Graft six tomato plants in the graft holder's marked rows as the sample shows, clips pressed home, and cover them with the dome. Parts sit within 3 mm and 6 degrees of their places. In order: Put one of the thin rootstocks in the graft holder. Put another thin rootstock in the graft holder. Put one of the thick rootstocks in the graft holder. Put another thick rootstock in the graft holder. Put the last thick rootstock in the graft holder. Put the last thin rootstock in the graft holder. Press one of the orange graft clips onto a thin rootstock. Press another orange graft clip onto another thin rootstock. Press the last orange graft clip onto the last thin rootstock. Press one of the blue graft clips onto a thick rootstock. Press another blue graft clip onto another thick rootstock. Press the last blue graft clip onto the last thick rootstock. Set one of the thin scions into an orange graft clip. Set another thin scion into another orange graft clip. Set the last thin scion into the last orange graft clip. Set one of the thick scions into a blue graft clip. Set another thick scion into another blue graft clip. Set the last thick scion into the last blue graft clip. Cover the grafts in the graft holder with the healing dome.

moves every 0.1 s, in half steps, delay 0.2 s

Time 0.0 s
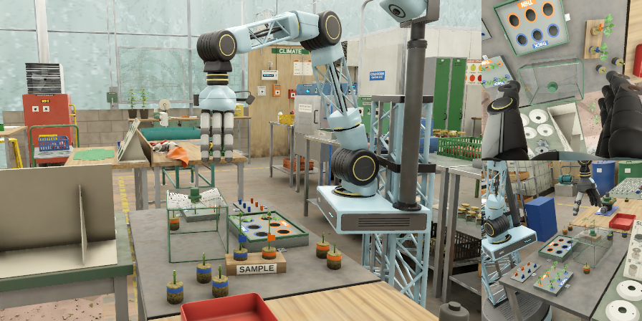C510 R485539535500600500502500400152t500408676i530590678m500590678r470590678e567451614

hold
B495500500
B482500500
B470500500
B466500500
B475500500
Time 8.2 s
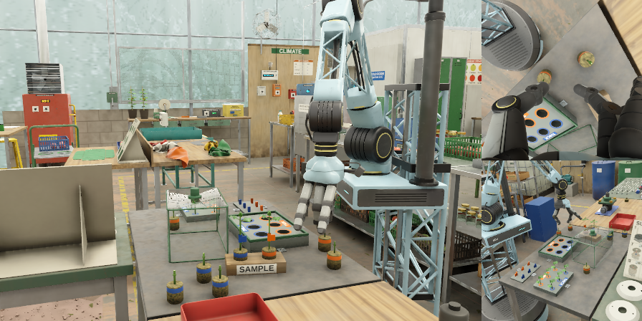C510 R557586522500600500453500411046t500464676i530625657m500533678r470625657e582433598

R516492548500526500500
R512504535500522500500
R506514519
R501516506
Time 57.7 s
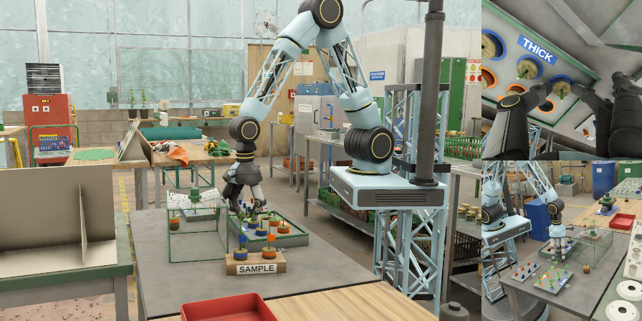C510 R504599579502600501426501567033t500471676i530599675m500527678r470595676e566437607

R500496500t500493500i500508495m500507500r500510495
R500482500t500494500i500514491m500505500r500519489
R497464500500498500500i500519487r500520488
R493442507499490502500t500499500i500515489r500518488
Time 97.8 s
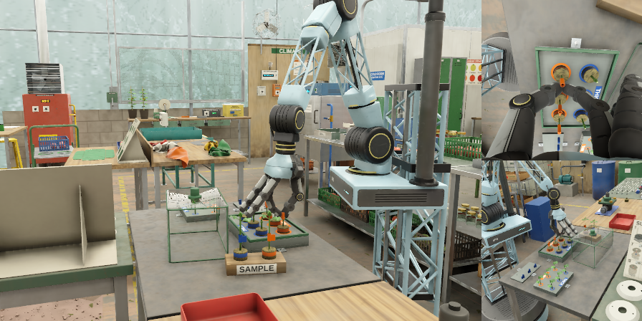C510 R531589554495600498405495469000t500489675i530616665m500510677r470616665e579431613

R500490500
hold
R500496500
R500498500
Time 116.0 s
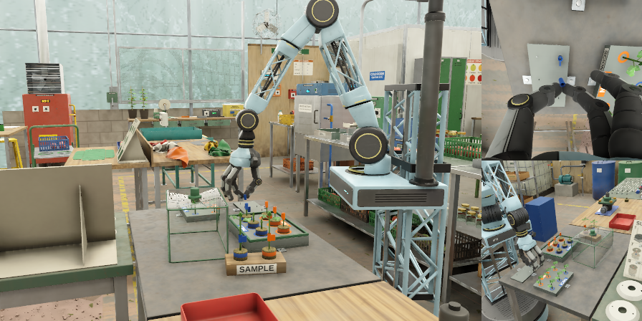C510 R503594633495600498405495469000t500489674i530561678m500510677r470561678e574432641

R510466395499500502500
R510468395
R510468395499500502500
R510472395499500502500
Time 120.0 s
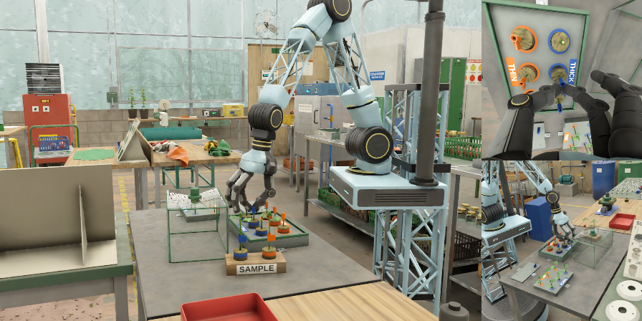C510 R510588565486599495406485469000t500489674i530561678m500510677r470561678e575431618

R500502500494500498500
R500504500490500498500
R499508502
R500510500
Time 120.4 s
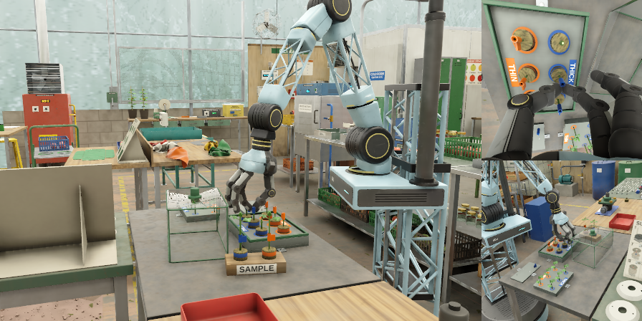C510 R510588565486599493406485469000t500489674i530561678m500510677r470561678e575431619

hold
hold
hold
hold
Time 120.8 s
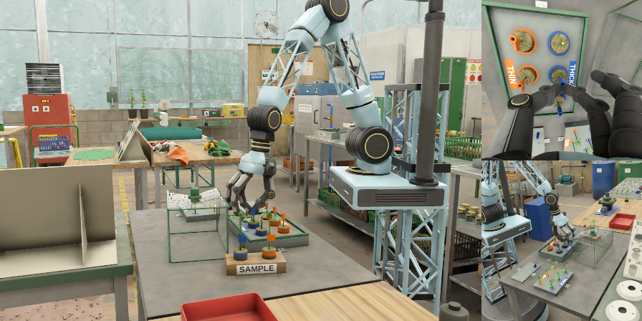C510 R509589565487599491406484469000t500489674i530561678m500510677r470561678e574432620

Rt500493500m500508500
Rt500487500m500507499
Rt500488499m500507499
Rt500491500m500507500
Rt500499502m500504502
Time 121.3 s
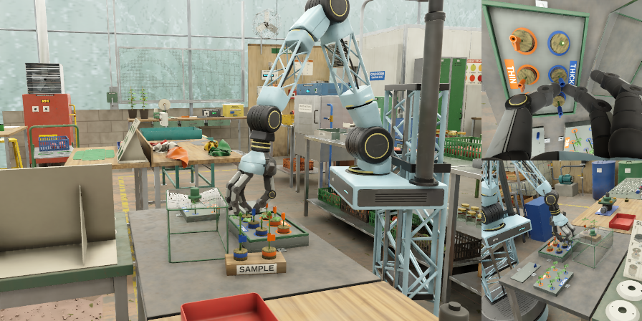C510 R509589565487599491406485469006t500484674i530561678m500514676r470561678e574432620

Rt500502502m500501502
hold
Rt500502501
hold
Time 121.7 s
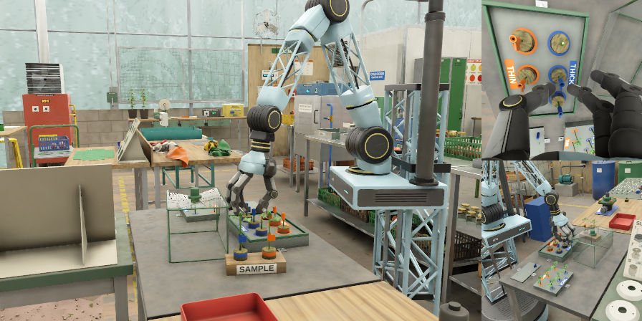C510 R509589565487599491406485469019t500477675i530561678m500520677r470561678e574432620

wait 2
R500484500
R500468503
R500456517
R499458536501500498500
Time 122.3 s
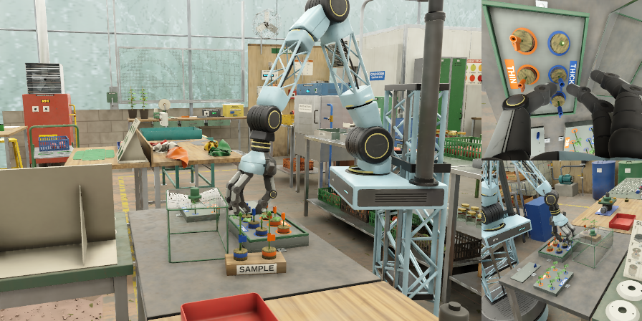C510 R509589565487599491406485469016t500479676i530561678m500519678r470561678e574431620

R493472569503500495500
R493490597505500493500
R492506612505500493500
R496518614503500495500
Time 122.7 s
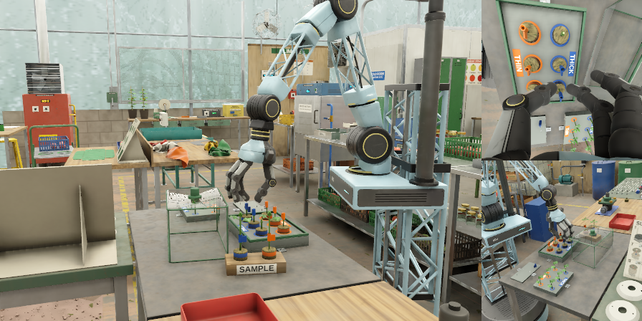C510 R509581572488599492406486469016t500479676i530561678m500519678r470561678e582429624

R494524613503500495500
R494528613505502496500
R495532611505502496500
R495536609505500496500
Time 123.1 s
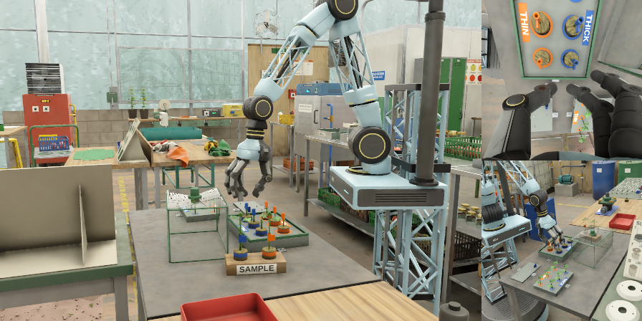C510 R508583595492599494406490469016t500479676i530561678m500519678r470561678e583428630

R494544603505500496500
R495548591505500496500
R498556562505500496500
R499556533
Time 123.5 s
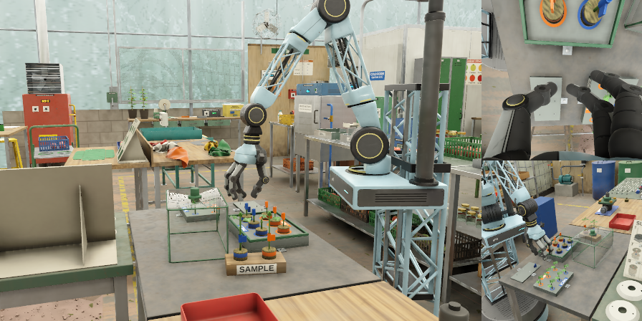C510 R506591617494600496405493469016t500479676i530561678m500519678r470561678e578430637

R500548510
R502534501
R500518500
R500508500
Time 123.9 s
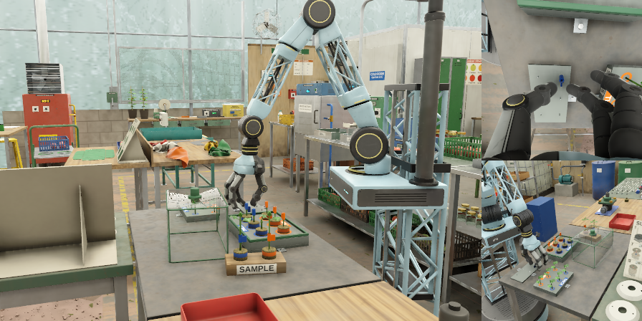C510 R506602626496600498405496469016t500479676i530561678m500519678r470561678e568434640

hold
hold
hold
hold
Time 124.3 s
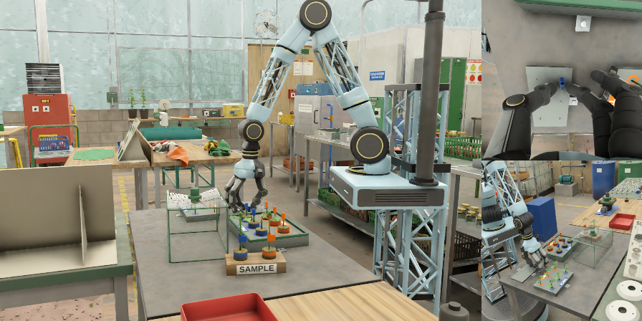C510 R506604626496600498405496469016t500479676i530561678m500519678r470561678e565435640

hold
R501500498
hold
R501500498
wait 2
Rt500510499m500489498
hold
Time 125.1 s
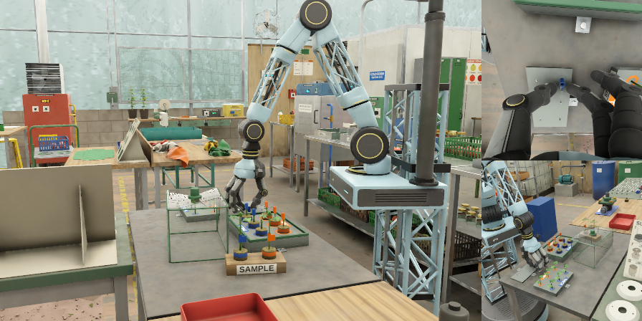C510 R506604626496600498405496469016t500479676i530561678m500519678r470561678e565435640

Rm500490498
Rm500494499
Rt500506499m500491497
Rt500508498m500488496
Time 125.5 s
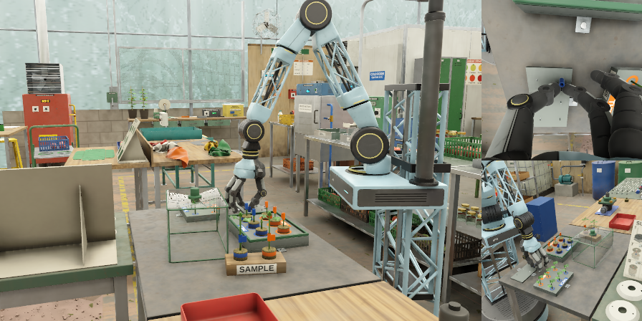C510 R506604626496600498405496469001t500487675i530561678m500510677r470561678e565435640

Rt500511497m500487494
Rt500512496m500485493
Rt500513495
Rt500513494
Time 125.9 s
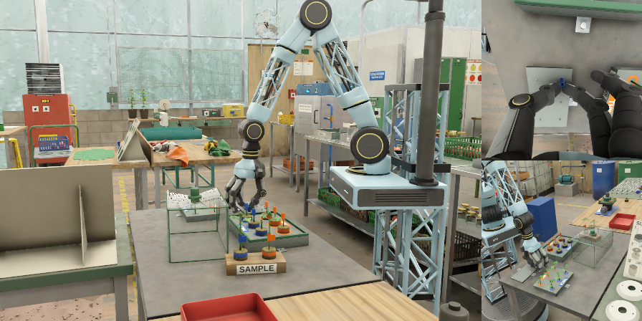C510 R507604626496600498405496469000t500488676i530561678m500510677r470561678e565435640

hold
hold
R500486500
R500470497
R502450487
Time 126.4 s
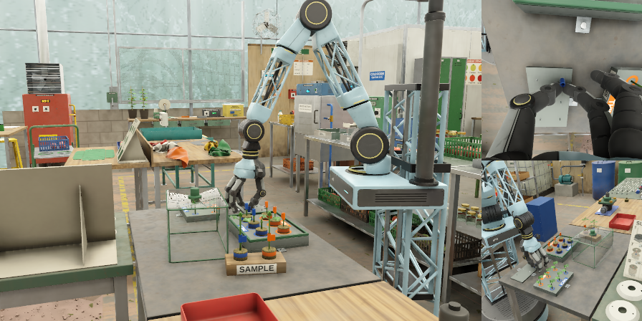C510 R507604626496600498405496469000t500489676i530561678m500510677r470561678e565435640

R505440469
R505438440
R509446414499500502500
R511456398
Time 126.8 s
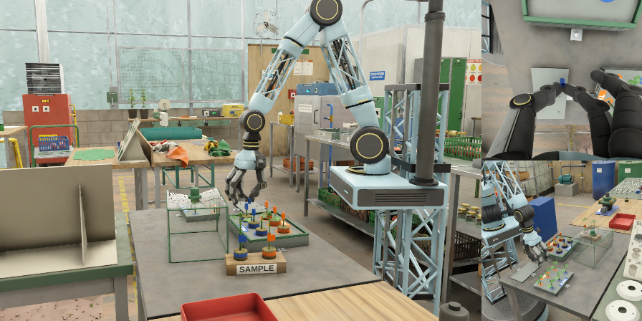C510 R507594622496600498405495469000t500489676i530561678m500510677r470561678e574431638

R513462392499500502500
R511466390499500502500
R511472390e510498478
R511474390499500502500e504500481
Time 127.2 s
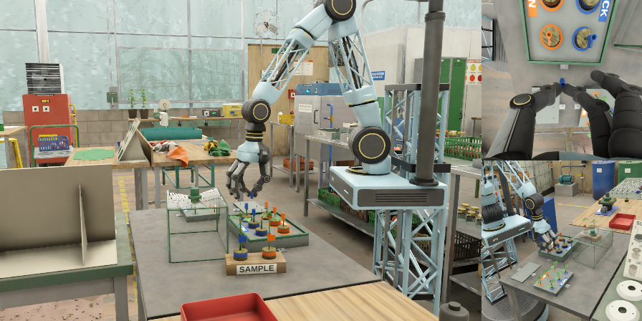C510 R509585601494600498405494469000t500489676i530561678m500510677r470561678e582428631

R512476389
R513478387
R513482387496500502500
R512486389
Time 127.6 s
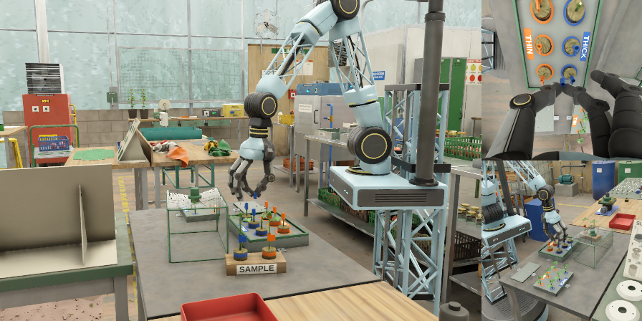C510 R512579578493600499405493469000t500489676i530561678m500510677r470561678e584428626

R513490392498498503500
R509502406
R507512427
R504518459
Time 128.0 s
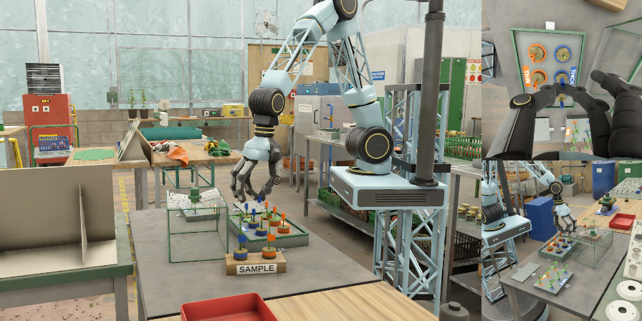C510 R514577556491600498405491469000t500489676i530561678m500510677r470561678e581430619

R501520484
R501514498
R502508501499500502500
hold
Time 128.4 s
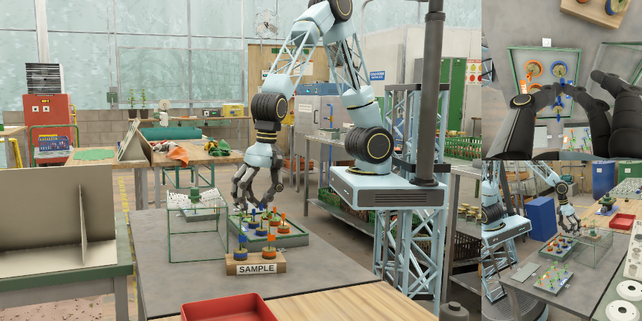C510 R515581548491600497405491469000t500489676i530561678m500510677r470561678e575432614

hold
hold
hold
hold
R499508502502500494500
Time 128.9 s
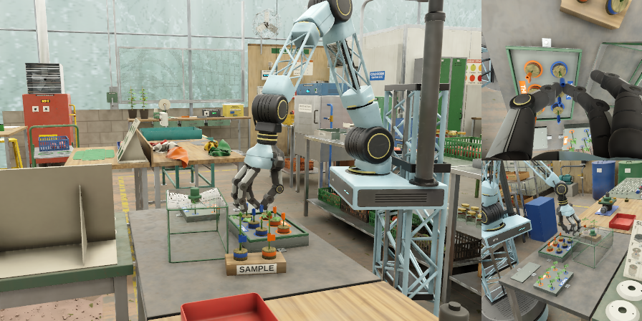C510 R515581548491600497406490469000t500489676i530561678m500510677r470561678e575432614

R498516503502500490500
R496524502502500490500
R499522502
R500516500
R500512500
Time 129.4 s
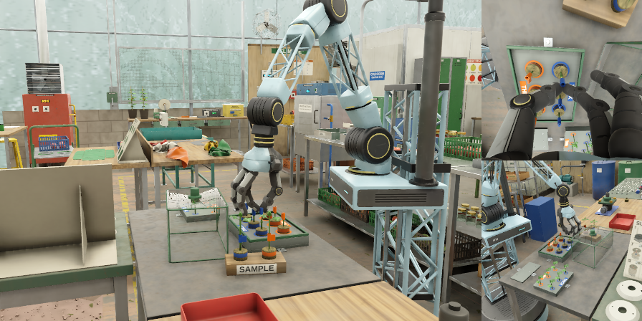C510 R515584548496600498405496469000t500489676i530561678m500510677r470561678e570434613

R500510500
R500510500
R500510500
R500512500
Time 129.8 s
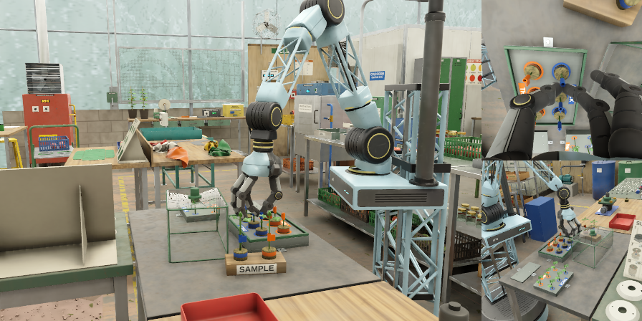C510 R515587548496600499405496469000t500489676i530561678m500510677r470561678e568435612

R500510500
hold
R500498503
R500494503
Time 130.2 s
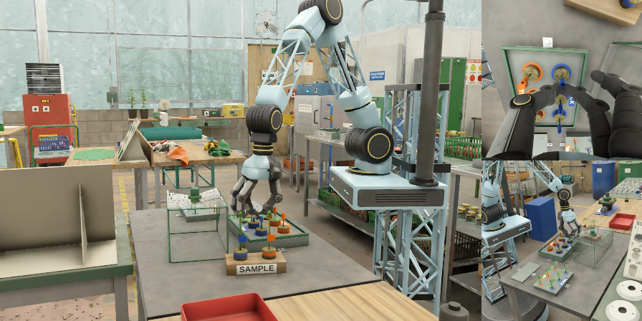C510 R515589548496600499405496469000t500489676i530561678m500510677r470561678e567436612

R500490500
R500490500
R500494500
R500496500
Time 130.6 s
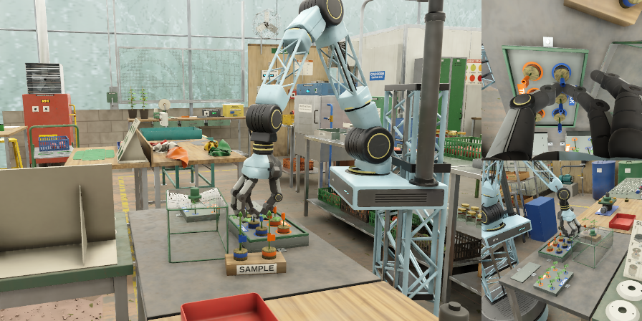C510 R515588549496600498405496469000t500489675i530561678m500511677r470561678e567435612

hold
hold
hold
hold
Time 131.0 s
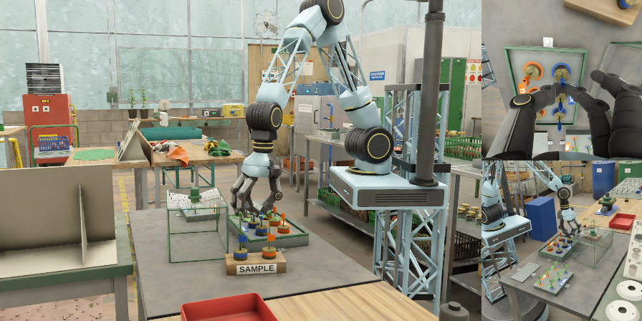C510 R515587548496600499405496469000t500489675i530561678m500511677r470561678e568435612

hold
hold
R502502501494500498500
R502504501490500498500
R499508502
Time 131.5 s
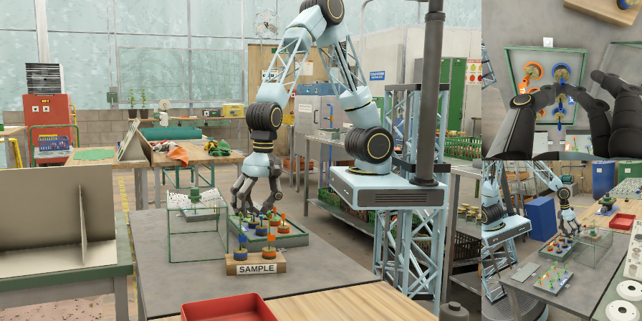C510 R515587548496600499405496469000t500489675i530561678m500511677r470561678e568435612

R499510502
R501508498498500499500
hold
hold
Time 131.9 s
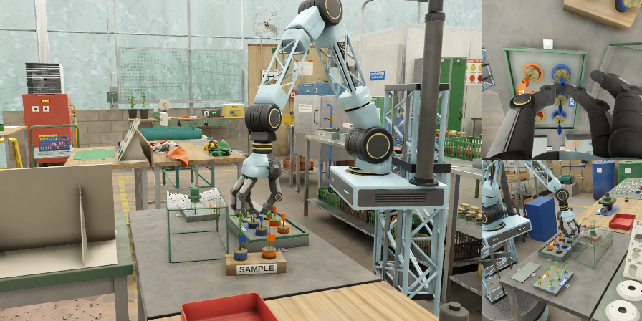C510 R515589548497600494405496469000t500489675i530561678m500511677r470561678e567435614

hold
Rt500487500m500507499
Rt500490497
Rt500491497m500507499
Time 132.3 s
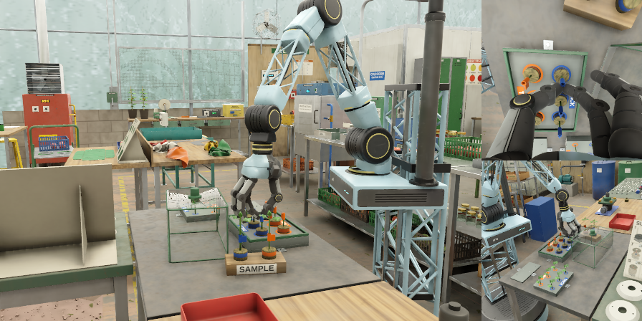C510 R515589548498600493405496469000t500489675i530561678m500511677r470561678e567435614

Rt500486499m500509500
Rt500490502m500509502
hold
Rm500503502
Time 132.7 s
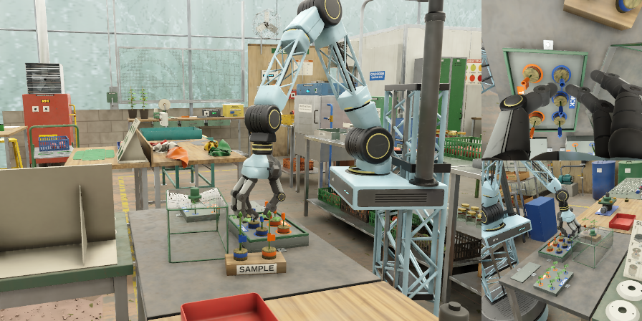C510 R515589548498600493405496469017t500478673i530561678m500518676r470561678e566436614

Rt500499501
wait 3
R499484502
R499468502500502500500
R498460510502510501500
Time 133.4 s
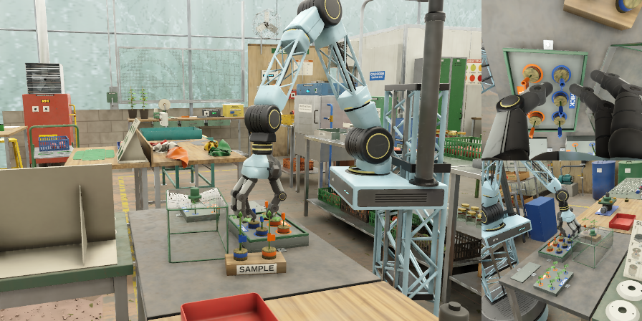C510 R515589548498600493405496469030t500471676i530561678m500525678r470561678e566436614

R498464520503522500500
R495474528503532500500
R493482531503536500500
R493490531503538500500
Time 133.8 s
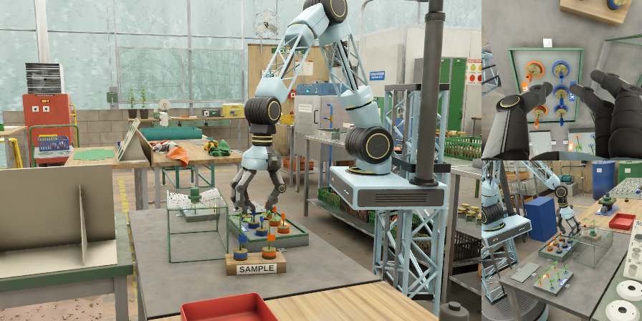C510 R515582550497600494403496476030t500471676i530561678m500525678r470561678e572433616

R491492533503538500500
R490492535504538501500
R489494536506538499500
R489496536504538498500
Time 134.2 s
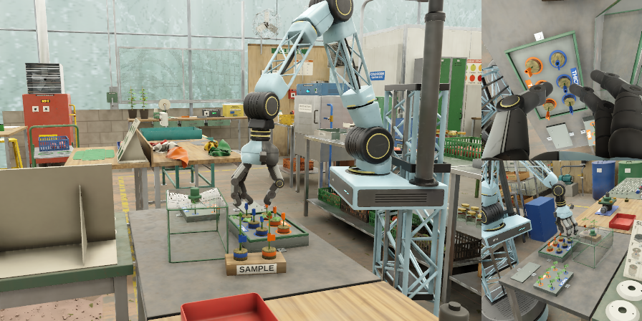C510 R513579557496600497400496502030t500471676i530561678m500525678r470561678e577431617

R487496540504538498500
R486494541503538500500
R486496541503538500500
R483498545504538498500
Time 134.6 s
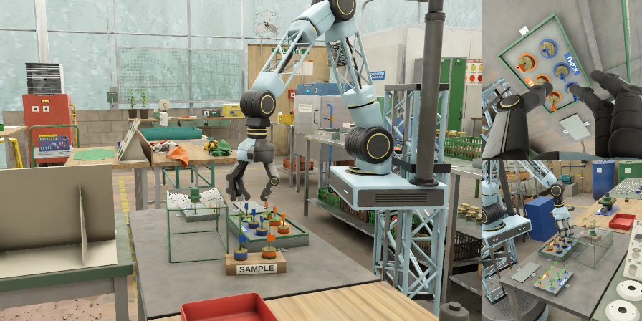C510 R511578565497600500404497529030t500471676i530561678m500525678r470561678e579430617

R484498547504538498500
R481498548504538498500
R481498548502538497500
R480500549502538497500
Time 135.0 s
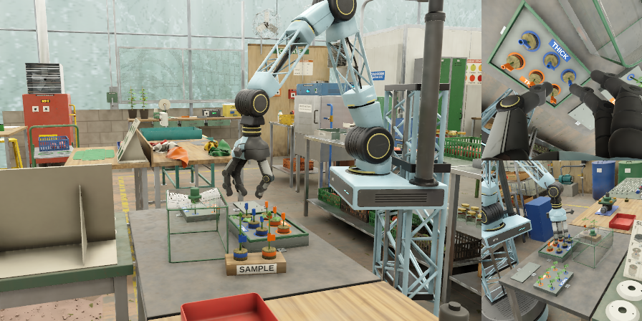C510 R508578573499600503416497553030t500471676i530561678m500525678r470561678e579430618

R479500551502540497500
R479500551501540498500
R476500552501538498500
R475500553502538497500
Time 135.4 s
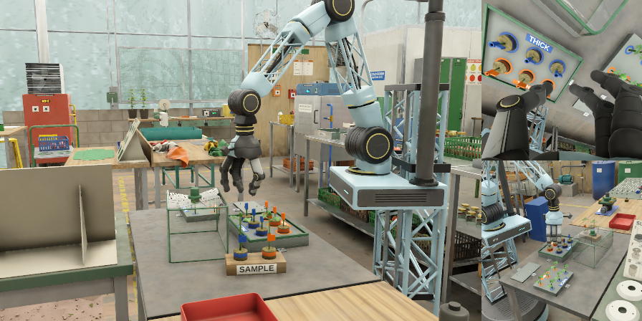C510 R504578583502600504433498575030t500471676i530561678m500525678r470561678e578430620

R473500552502538497500e481506513
R473502552502540497500
R473502552502540497500
R472502551502538497500
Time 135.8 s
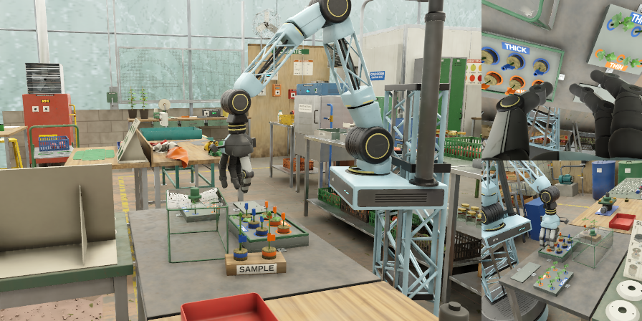C510 R499578594505600504456499590030t500471676i530561678m500525678r470561678e575431622

R472502551501538498500
R472502551500540497500
R472502551500540497500
R470502550500538497500
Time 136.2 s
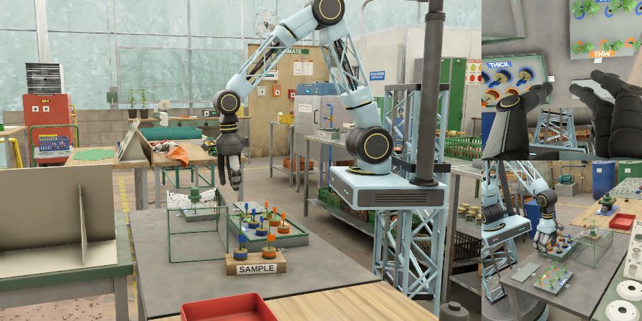C510 R493578604509600503483499599030t500471676i530561678m500525678r470561678e571433624

R471504548501538498500
R471502548500538497500
R471504545500538497500
R469502544500538497500
